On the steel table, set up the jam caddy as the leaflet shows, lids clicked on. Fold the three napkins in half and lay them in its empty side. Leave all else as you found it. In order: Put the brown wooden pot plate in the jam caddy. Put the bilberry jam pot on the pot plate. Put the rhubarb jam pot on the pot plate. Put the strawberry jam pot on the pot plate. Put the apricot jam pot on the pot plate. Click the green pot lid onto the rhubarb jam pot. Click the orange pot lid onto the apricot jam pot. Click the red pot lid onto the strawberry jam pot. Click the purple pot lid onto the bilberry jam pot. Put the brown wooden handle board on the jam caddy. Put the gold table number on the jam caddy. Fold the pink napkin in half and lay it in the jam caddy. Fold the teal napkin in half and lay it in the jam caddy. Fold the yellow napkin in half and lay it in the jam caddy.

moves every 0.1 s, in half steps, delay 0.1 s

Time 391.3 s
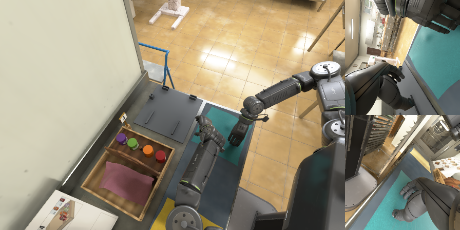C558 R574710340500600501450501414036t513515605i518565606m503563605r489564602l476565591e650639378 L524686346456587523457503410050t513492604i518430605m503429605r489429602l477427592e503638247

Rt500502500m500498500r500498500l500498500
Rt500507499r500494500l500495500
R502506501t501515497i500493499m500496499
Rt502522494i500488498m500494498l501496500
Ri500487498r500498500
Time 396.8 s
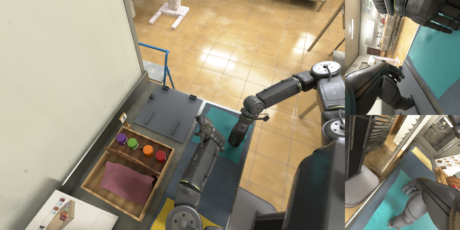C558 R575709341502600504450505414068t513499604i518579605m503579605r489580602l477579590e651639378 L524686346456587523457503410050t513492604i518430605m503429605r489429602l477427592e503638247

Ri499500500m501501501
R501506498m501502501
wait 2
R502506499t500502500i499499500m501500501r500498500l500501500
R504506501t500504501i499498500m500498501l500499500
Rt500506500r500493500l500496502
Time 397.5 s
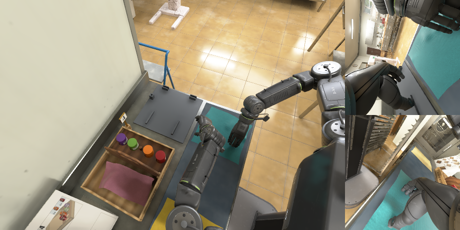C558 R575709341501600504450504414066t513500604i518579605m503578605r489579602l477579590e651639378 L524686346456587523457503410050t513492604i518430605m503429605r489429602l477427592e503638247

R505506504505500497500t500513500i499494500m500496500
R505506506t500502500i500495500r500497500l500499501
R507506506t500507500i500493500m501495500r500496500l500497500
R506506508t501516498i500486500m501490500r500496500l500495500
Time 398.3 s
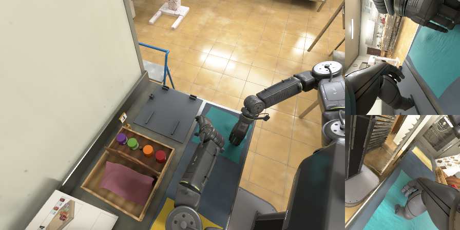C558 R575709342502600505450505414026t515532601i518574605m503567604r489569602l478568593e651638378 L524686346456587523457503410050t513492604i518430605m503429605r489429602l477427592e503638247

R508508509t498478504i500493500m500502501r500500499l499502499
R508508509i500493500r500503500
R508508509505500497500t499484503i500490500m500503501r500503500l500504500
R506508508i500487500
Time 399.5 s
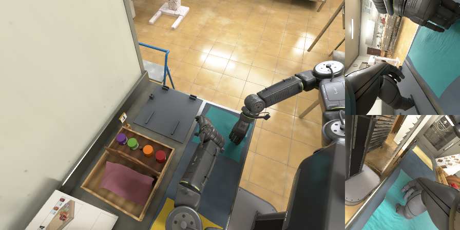C558 R576709344502600506450506414039t513519604i518576605m503565605r489566602l477567592e652638377 L524686346456587523457503410050t513492604i518430605m503429605r489429602l477427592e503638247

Ri500480499
Ri500479499
R502500501500500500500i500477498
Ri500477498
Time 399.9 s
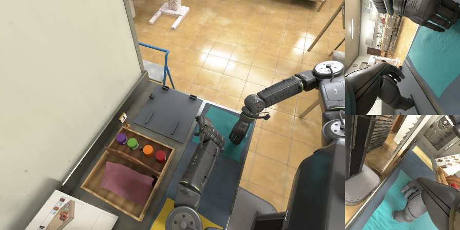C558 R576709344502600506449506414040t512514605i518566605m503566605r489566602l477568592e652638377 L524686346456587523457503410050t513492604i518430605m503429605r489429602l477427592e503638247

Ri500483497
Ri500504501
Ri500512502m500498500
Ri500513502
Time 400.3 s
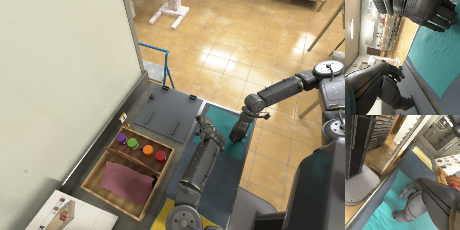C558 R576709344502600505449506414036t512514605i518558605m503567605r489566602l477568592e652638377 L524686346456587523457503410050t513492604i518430605m503429605r489429602l477427592e503638247

hold
Ri500504500m500498500
R501498498i500503500
R501492498i500503500
R501486496i500501500m500498500r500499500l500499500
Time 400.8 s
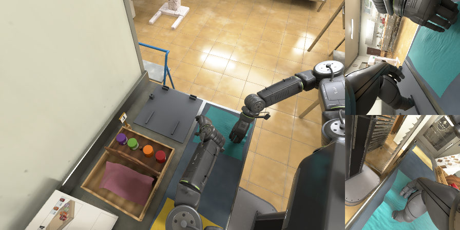C558 R576709344502600506450506414039t512514605i518565605m504565605r489566602l477568592e652638377 L524686346456587523457503410050t513492604i518430605m503429605r489429602l477427592e503638247

R501478496498500501500m500499500
R501476496496500501500t500503500i500496500m500497500r500496500l500497500
R501478498495500503500t501507499i500497500m500499500r500494500l500494500
R501482498495500503500t500501500i500499500r500497500l500498500
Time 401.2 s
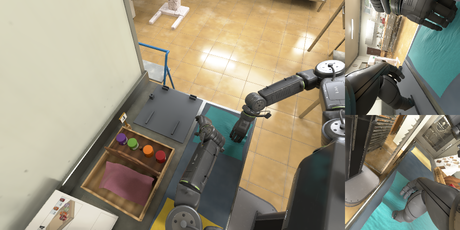C558 R576706344502600504450505414036t512515605i518564605m504563605r489564602l477566592e654636377 L524686346456587523457503410050t513492604i518430605m503429605r489429602l477427592e503638247

Rt500504500i500498500m500499500r500498500l500498500
Rt500499500r500501500l500501500
hold
Rt500499500
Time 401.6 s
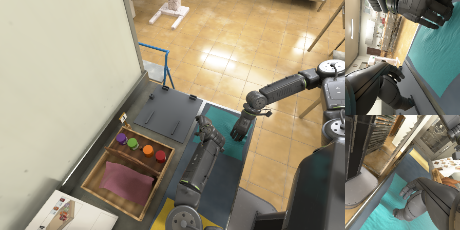C558 R576704344501600502449502414032t513517604i518561605m504562605r489561602l477563592e654636377 L524686346456587523457503410050t513492604i518430605m503429605r489429602l477427592e503638247

hold
Rt500501500i500499500m500499500l500499500
R501500498500498500500
R502500499r500499500
R502500499498498499500t500505499i500498500m500499500r500498500l500498500
R502500501498496501500t500501500i500499500r500499500l500499500
R502500501498496501500t500503500i500499500r500497500l500498500
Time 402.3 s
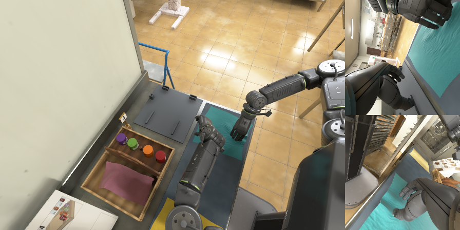C558 R577704344501600502450502413028t513520604i518560605m504560605r489560602l477562592e654636377 L524686346456587523457503410050t513492604i518430605m503429605r489429602l477427592e503638247

R502500501498496501500t501513497i500493499m500496499l500498500
Rt500502500i500498500m500497500l500498500
R502498499t500508498i500495499m500497499
R502498499500498500500t499494502i500502501m500500501
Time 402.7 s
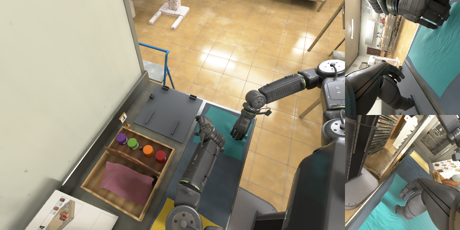C558 R577705344500600500452500412018t513526603i518556605m504557605r489558602l477560592e654636377 L524686346456587523457503410050t513492604i518430605m503429605r489429602l477427592e503638247

hold
hold
Rt500498500
hold
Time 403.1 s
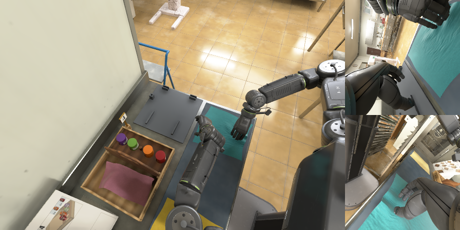C558 R577704345500600500453500412023t512522604i518557606m504558606r489558602l477560592e654636377 L524686346456587523457503410050t513492604i518430605m503429605r489429602l477427592e503638247

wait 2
R501502496
R501504496
R501508498
R501510498
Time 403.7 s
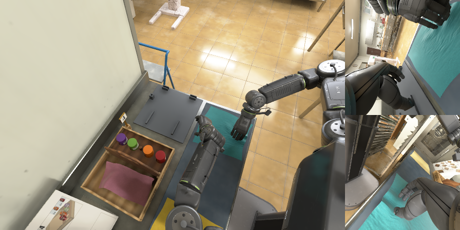C558 R577705345500600500453500412023t512522604i518557606m504558606r489558602l477560592e654636377 L524686346456587523457503410050t513492604i518430605m503429605r489429602l477427592e503638247

R501514498
R501516496
R501516496
R501514496
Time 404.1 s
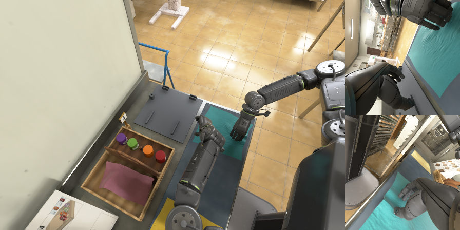C558 R577708345500600500453500412023t512522604i518557606m504558606r489558602l477560592e653637377 L524686346456587523457503410050t513492604i518430605m503429605r489429602l477427592e503638247

R501514498
R501512498
R501508498
R501508498
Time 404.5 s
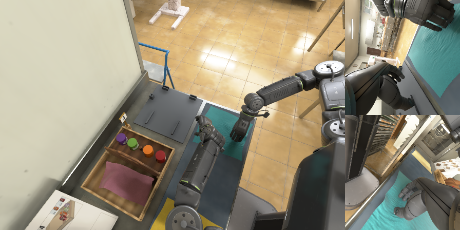C558 R577710344500600500453500412023t512522604i518557605m504557605r489558602l477560592e653638377 L524686346456587523457503410050t513492604i518430605m503429605r489429602l477427592e503638247

hold
Ri500501500
Rm500501500
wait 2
Rt500502500i500499500m500498500r500498500l500498500
Rt501512497i500494499m500497499r500494500l500494500
Rt503525491i499487496m500493498
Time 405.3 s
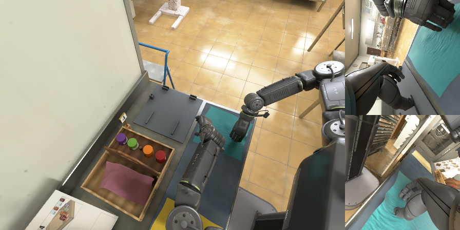C558 R577710344500600500453500412022t512521604i518557605m504556605r489556602l477558592e653638377 L524686346456587523457503410050t513492604i518430605m503429605r489429602l477427592e503638247

Rt504536483i499481493m500490496
Rt504526487r500497500l500497500
Rt501511495i500488496m500495499r500497500l500497500
Rt502511495m500495499
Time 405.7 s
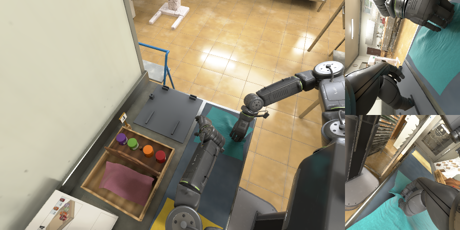C558 R577710344500600500453500412000t514541598i517551604m503551603r489552602l477552592e653638377 L524686346456587523457503410050t513492604i518430605m503429605r489429602l477427592e503638247

Rt502513493i499486495m500493498r500497500l500498500
Rt501509496i499488497m500494499r500497500l500498500
Rt500504499i500491498m500496500l500498500
Rt501505498i500490497r501497499
Rt501511495i500487496m501494498r500497499l500498500
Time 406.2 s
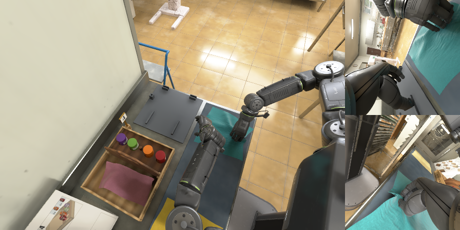C558 R577710344500600500453500412000t514540600i517551605m503550604r490548602l476549592e653638377 L524686346456587523457503410050t513492604i518430605m503429605r489429602l477427592e503638247

Rt501508497i500489497m500495499
Rt500505498i500491497m500496499r500498500
Rt501509496i499489496m500495498l501499500
Rt502519490i499483493m500491497l501499500
Rt503521488i499482492m500491496
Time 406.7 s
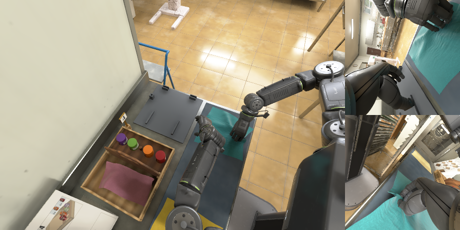C558 R577710344500600500453500412000t514540600i517551605m503548604r489546602l477547592e653638377 L524686346456587523457503410050t513492604i518430605m503429605r489429602l477427592e503638247

Ri499481492r500499500l500499500
Rm501493497l500499500
Rt503518489i502482493m501494497r500499500
Rt503516491i502483494m501494498r500499500l500499500
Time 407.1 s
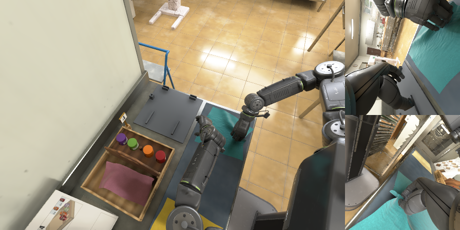C558 R577710344500600499453500412000t514541600i515551605m503547604r489545602l477546592e653638377 L524686346456587523457503410050t513492604i518430605m503429605r489429602l477427592e503638247

Rt502514493i501484494r500499500
Rt500512494i498486495m500497499r500499500l500499500
Rt499509496i499487496m500498499r500499500
Rt499505498i499489497m500499500l500499500
